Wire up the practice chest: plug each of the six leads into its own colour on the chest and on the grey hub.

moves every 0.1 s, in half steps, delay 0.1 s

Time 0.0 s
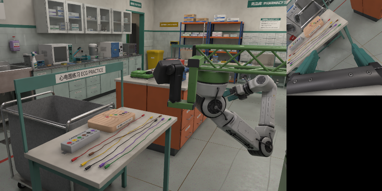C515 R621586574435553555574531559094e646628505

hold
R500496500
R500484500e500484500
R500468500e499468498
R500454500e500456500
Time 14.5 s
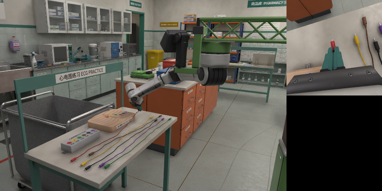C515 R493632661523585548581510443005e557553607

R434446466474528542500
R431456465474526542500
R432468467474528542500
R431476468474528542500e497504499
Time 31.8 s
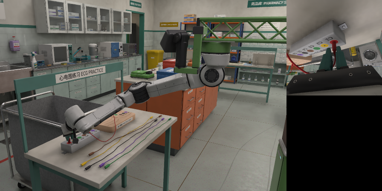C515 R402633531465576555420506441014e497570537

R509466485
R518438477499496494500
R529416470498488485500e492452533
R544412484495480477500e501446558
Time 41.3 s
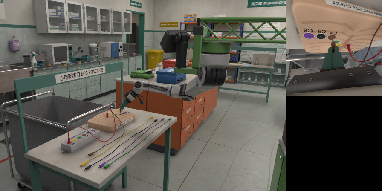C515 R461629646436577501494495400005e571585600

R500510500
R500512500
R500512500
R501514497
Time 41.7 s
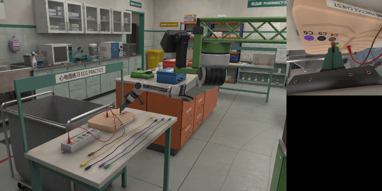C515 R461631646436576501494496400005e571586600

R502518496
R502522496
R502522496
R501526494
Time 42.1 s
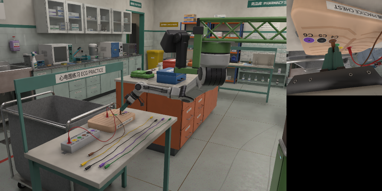C515 R461632646435576501494496400005e571587599

R503530493
hold
hold
hold
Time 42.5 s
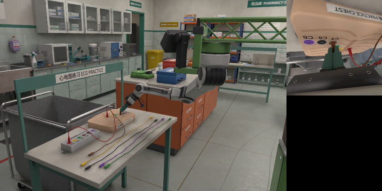C515 R461634646434575502493496400005e572588598

R501512497
R501504497
R500498500
R500496500
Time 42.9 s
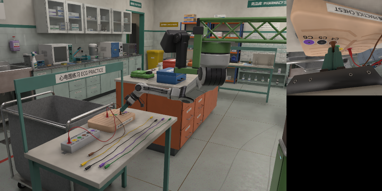C515 R461634646435576501494496400005e571588599

R500494500
hold
hold
R500494500500500500510
R500494500500500500509
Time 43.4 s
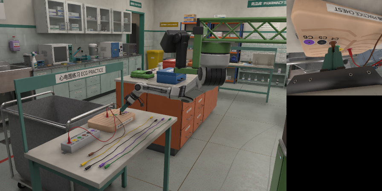C515 R461634646436577501494495400005e570587599

hold
hold
hold
hold
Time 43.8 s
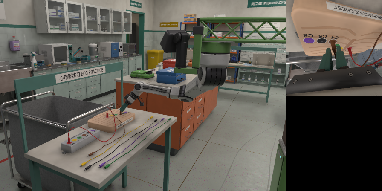C515 R461633646436577501494496400014e570587599

R507488500e510492505
R517466501e522488510
R531440500493508497500e531480516
R540420492484518489500e532468520
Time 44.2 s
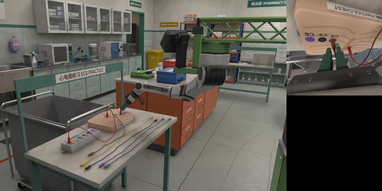C515 R463628646436577501493495400014e575585601

R536414475478528480500
R526424446477536474500
R506450419478542472500
R488476401483546473500
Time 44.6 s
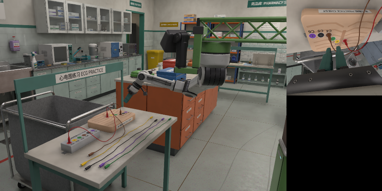C515 R470612639448585502470483406014e577578604

R475496391487550475503e455498495
R470504387492552479500e446506489
R469504385494552487500e442516482
R468506381494552494500e442526475
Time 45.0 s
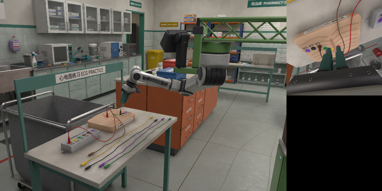C515 R465610620463593509440483422014e569579603

R468506381491552501500e442532468
R468510381487552506500e445540461
R469512382479550508500e449544456
R470514384470546509500e454546453
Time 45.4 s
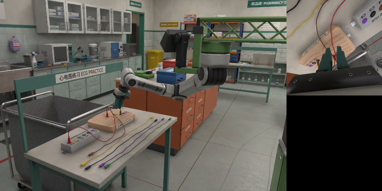C515 R459612595469594516415480451017e557585596

R470516391462540507503e463546452
R474518401457534506500e471544454
R476518409453528504500e481540458
R478518415452526502500e485538460
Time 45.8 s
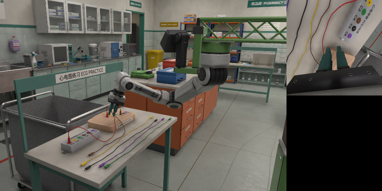C515 R453615572467594502407467485017e549595587

R478518419450522498500e489536460
R480518423447520498500e493534462
R480520426447520495500
R480522426447520495500
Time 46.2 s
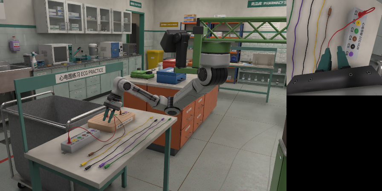C515 R447620552465589470407469517020e546604576

R480528426449518494500
R480538430450520491500
R480552437451522490500
R481564446458522489500e513534457
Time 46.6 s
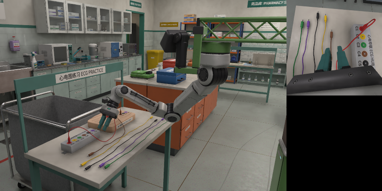C515 R443627537464575444409485539020e546612566

R485564460468520490500e512526467
R488554477481514493500
R494536487492506498500
R497514495
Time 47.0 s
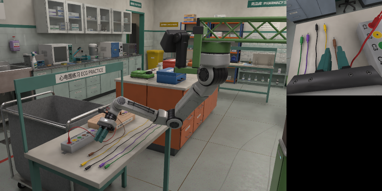C515 R440638530461565435414500551020e548615561

R500502500500500500500
hold
hold
R492514484500500500494
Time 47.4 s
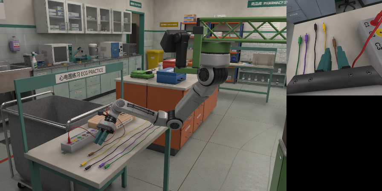C515 R440640530460564434414500552020e548616560

R485528469500502500500
R482536464
R485532472
R489528483
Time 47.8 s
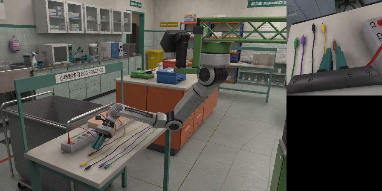C515 R436647523460564435415500552014e545617557

R495520489
R498510497
R499502498
R499502498500500500486
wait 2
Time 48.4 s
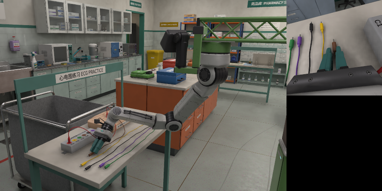C515 R436649522460564435415500553014e545617556

hold
hold
hold
hold
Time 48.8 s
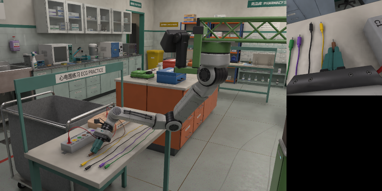C515 R436649522460564435415500553005e545617556

hold
hold
R502502499
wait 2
R503478505503498501500
R504452514507496500500
R499428524519490500500e478468537
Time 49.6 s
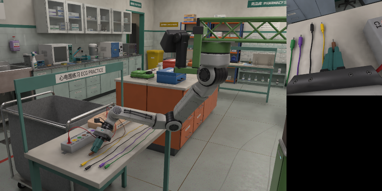C515 R436647523460565435415499552005e545617556

R494420528533482500500e460448549
R488418531543476501500e445434551
R486422530548472501500
R481426530548472501500
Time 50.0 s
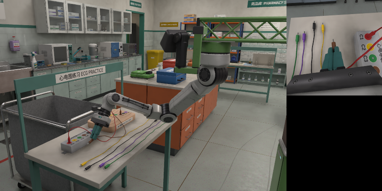C515 R434631529467579448408487538005e538608565

R478430533548472501500
R477436535548472501500
R475440539548472501500
R472446541548474501500e451418512
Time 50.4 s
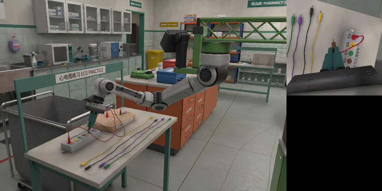C515 R429615537476594476403477509005e522587572

R468454543550474502500e455420507
R466464544550474502500
R465472543549472503500
R465478546548472501500
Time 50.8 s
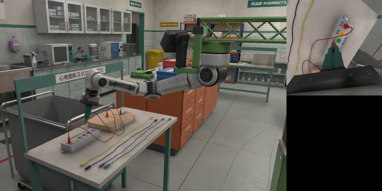C515 R422607546476597507404478481005e513572572

R464484544548472501500
R464492544549474503500
R466500540549472503500e485474491
R472518534549472503500e489484493
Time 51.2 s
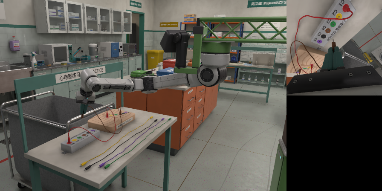C515 R415605554473591531410487459005e509566569

R475538525546474502500
R484570512536480501500
R497590502524486501500
R508586495e511542491
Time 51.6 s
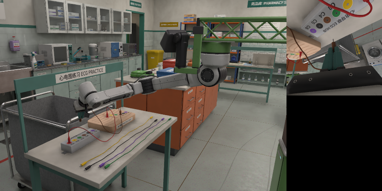C515 R411618559465577552419502442005e508570566

R517566489e512532497
R521540489500500500500e512522504
R524522485
R515506490
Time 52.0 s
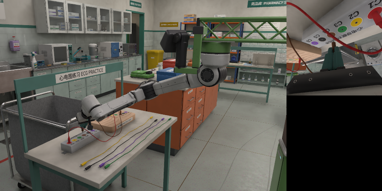C515 R414628557464576553419502441005e510574566

hold
hold
hold
hold
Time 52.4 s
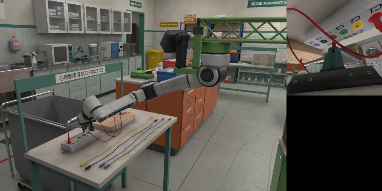C515 R416628556464577553419503441005e511575566

hold
hold
hold
hold
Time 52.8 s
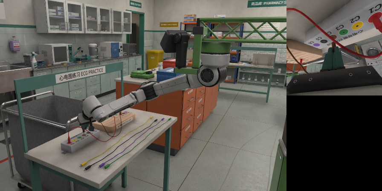C515 R416628556464577553419503441005e511575566

hold
hold
hold
hold
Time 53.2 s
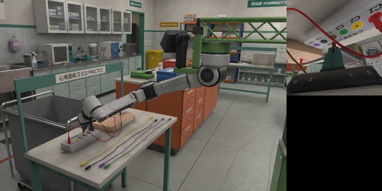C515 R416628556464577553419503441005e511575566

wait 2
R503502501
R503504501
R501508502
R500510500
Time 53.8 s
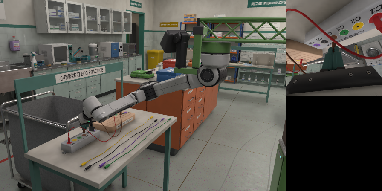C515 R416629556464577553419502441005e511576566

R500512500
R502512499
hold
hold
